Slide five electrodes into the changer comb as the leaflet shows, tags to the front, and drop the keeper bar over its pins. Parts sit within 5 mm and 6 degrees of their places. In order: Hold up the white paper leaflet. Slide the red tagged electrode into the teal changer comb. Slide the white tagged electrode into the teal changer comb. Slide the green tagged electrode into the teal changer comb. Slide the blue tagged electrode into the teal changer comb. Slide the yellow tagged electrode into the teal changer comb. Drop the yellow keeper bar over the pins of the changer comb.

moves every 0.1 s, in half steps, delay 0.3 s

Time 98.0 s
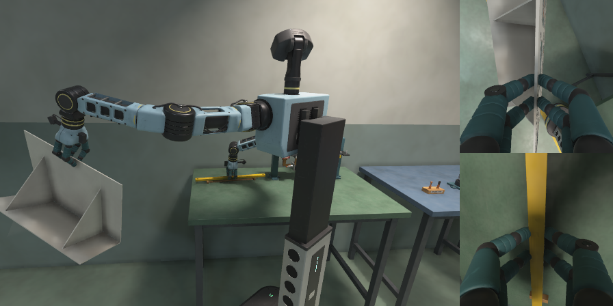C518 R506665628495597524521524405013t519486629i519516630m481515631r481486630e576579596 L370572439468593520534492594000t519507629i519495630m481494630r481507630e464535426

R505402504498498499500
R506382508
R509366513500494500500
R512356518500492500500e524444540
R516352523500490500500
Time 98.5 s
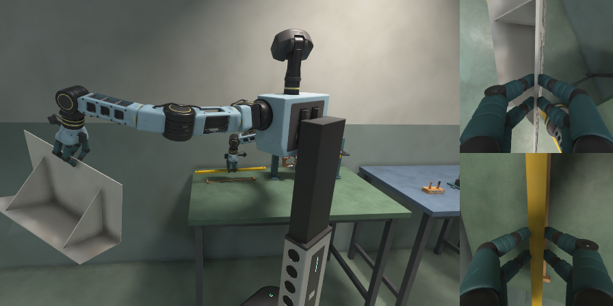C518 R506651628495597524521524405013t519486629i519516630m481515631r481486630e582576602 L371572439468593520534492594000t519507629i519495630m481494630r481507630e464535426

R519350528498488499500
R523352531498486499500t500528484i500457467m500457466r500540470
R526354532498484499500
R530354533500484500500
R536356535500482500500
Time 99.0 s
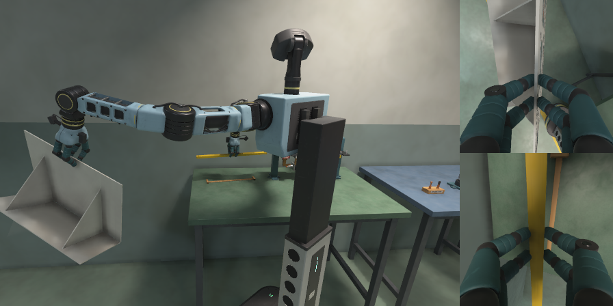C518 R508624631493597523526524407013t519486629i519516630m481515631r481486630e588565609 L371572439468593520534492594000t519507629i519495630m481494630r481507630e464535426

R542358536501480498500
R549360540501478498500
R557372541500478500500
R566390539500480500500
R567420535500484500500
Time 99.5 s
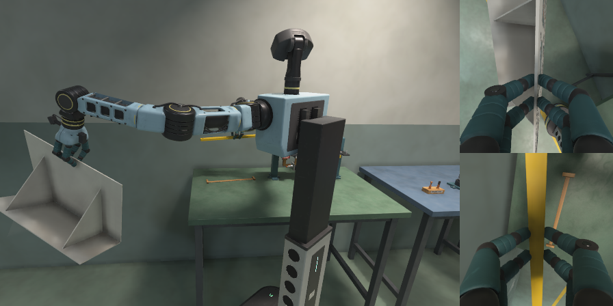C518 R513596638491597522537524410013t519486629i519515630m481515631r481486630e594555615 L371572439468593520534492594000t519507629i519495630m481494630r481507630e464535426

R557452528
R543478518
hold
hold
hold
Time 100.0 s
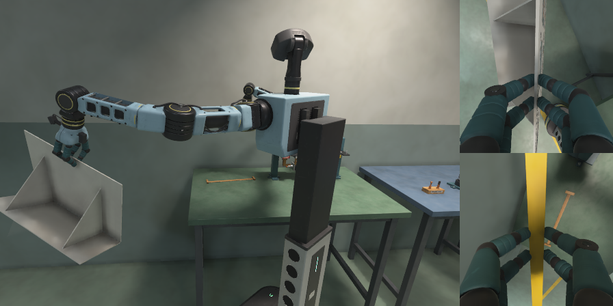C518 R524576645488597521548524416013t519486629i519515630m481515631r481486630e602547617 L371572439468593520534492594000t519507629i519495630m481494630r481507630e464535426

hold
hold
hold
hold
R506498500t500527485m500456465r500540471
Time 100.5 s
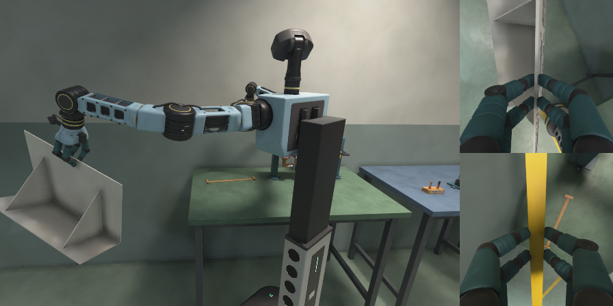C518 R527576647488597521548524416013t519486629i519515630m481515631r481486630e604547617 L370572439468593520534492594000t519507629i519495630m481494630r481507630e464535426

hold
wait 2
B497499496
B489495485
B476489469
B463483453
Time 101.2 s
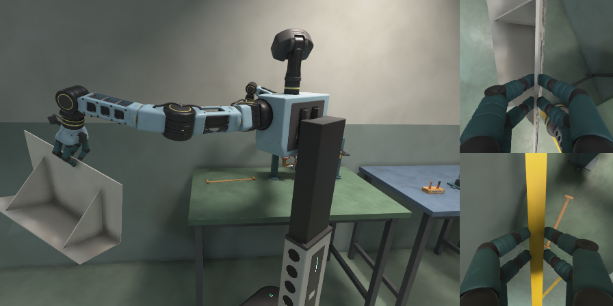C518 R527576647488597521548524416013t519486629i519515630m481515631r481486630e604547617 L371572439468593520534492594000t519507629i519495630m481494630r481507630e464535426

B453480440
B447477432
B443476428
B443476428
B447479433
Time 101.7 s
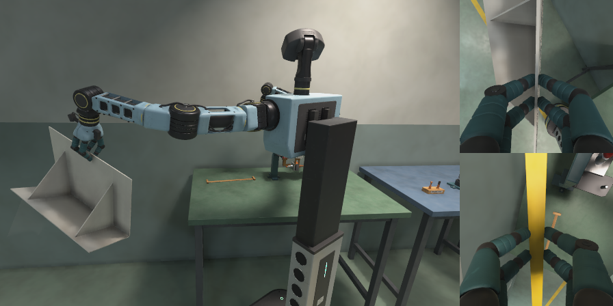C518 R559576645491597522538524410013t519486629i519515630m481515631r481486630e634547605 L378572459471593524546492589000t519507629i519495630m481494630r481507630e471535432

B455481442
B465485455
B477490470
B490496486
hold
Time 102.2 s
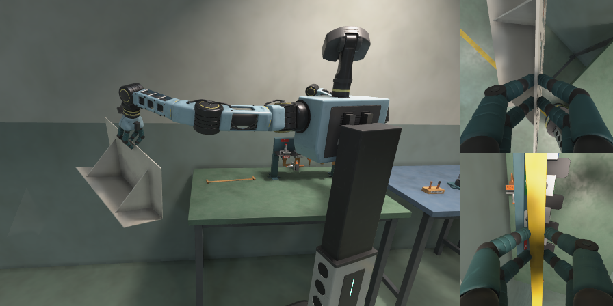C518 R623576629496597524515524404013t519486629i519515630m481515631r481486630e683547573 L402572492477593530566492575000t519507629i519495630m481494630r481507630e484535446

R493500504
hold
hold
hold
Rt500527486i500457466m500456464
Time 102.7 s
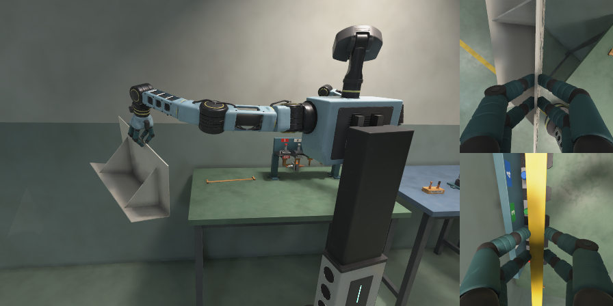C518 R635576624498597524510524403013t519486629i519515630m481515631r481486630e693547565 L407572499479593531570492571000t519507629i519495630m481494630r481507630e487535449

hold
hold
hold
R509504498
R522514496 L505494495
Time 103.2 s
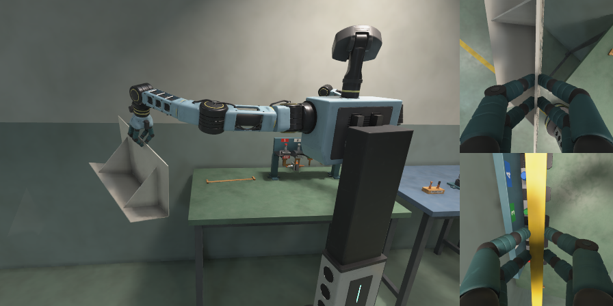C518 R636576623498597524509524403013t519486630i519515630m481515631r481486630e693547564 L408572498479593531570492571000t519507629i519495630m481494630r481507630e487535448

R528540497
R527568501
R520598510
R513616514
R506618516
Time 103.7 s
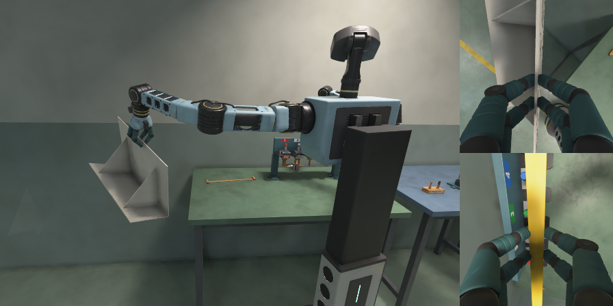C518 R637578624498597524510524403013t519486630i519515630m481515631r481486630e695548564 L407572499479593531570492571000t519507629i519495630m481494630r481507630e487535448

R503608513
R504582509
R505554505
R504528501
hold
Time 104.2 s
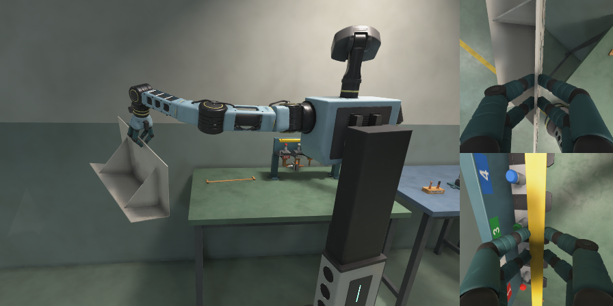C518 R639600627498597523510523403013t519486630i519515630m481515631r481486630e696555561 L407572499479593531570492571000t519507629i519495630m481494630r481507630e487535448

R502502499
hold
hold
hold
R504498499t500526486i500457465m500456463
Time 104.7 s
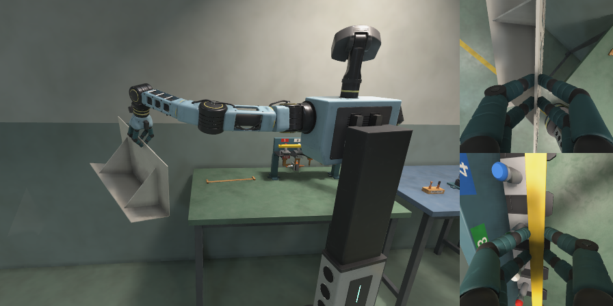C518 R639608628498597524510524403013t519486630i519515630m481515631r481486630e695558561 L407572499479593531570492571000t519507629i519495630m481494630r481507630e487535448

R504500499496500501500
R504504501492500500500
R503510503485500500500
R503520505484500500500
R504526507484500500500
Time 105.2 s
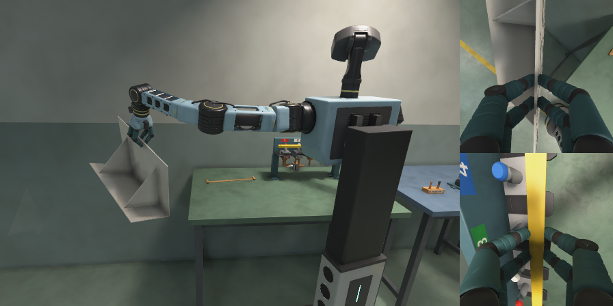C518 R639608628498597523510523403013t519486630i519515630m481515630r481486630e695558561 L407572499479593531570492571000t519507629i519495630m481494630r481507630e487535448

R503528505
R504526501494500500500
R505522497
R505516497
R503512497
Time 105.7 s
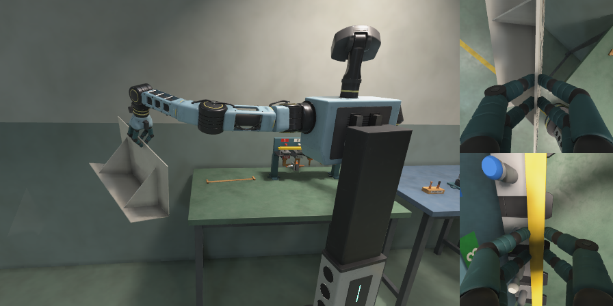C518 R639612629498599513510513401013t519486630i519515630m481515630r481486630e690559563 L407572499479593531570492571000t519507629i519495630m481494630r481507630e487535448

hold
R502504499
hold
hold
hold
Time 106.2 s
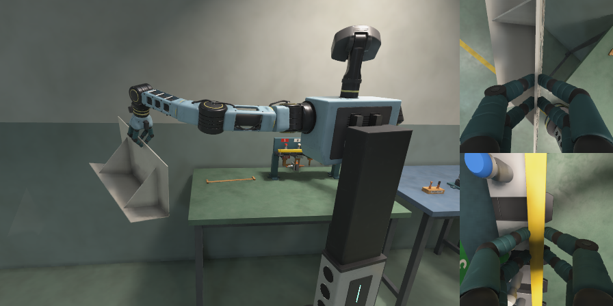C518 R639616629498599512510512401013t519486630i519515630m481515630r481486630e689560563 L407572499479593531570492571000t519507629i519495630m481494630r481507630e487535448

R503502497t500526487
R503506497
R502508499
R502508499
R503506497
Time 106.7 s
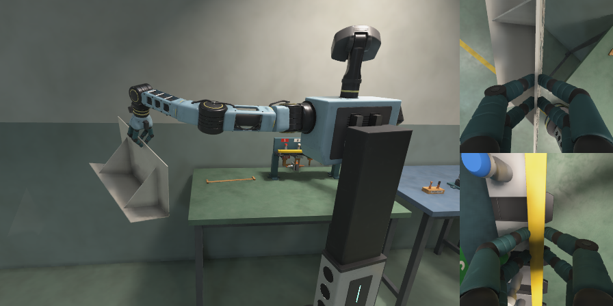C518 R639617629498599512510512401013t519486630i519515630m481515630r481486630e689560563 L407572499479593531570492571000t519507629i519495630m481494630r481507630e487535448

hold
hold
hold
Rt500514495i500474486m500473485r500523489 L511498505499502502500
R503498497t500501500i500501500m500501500r500501500 L521500514497508503500
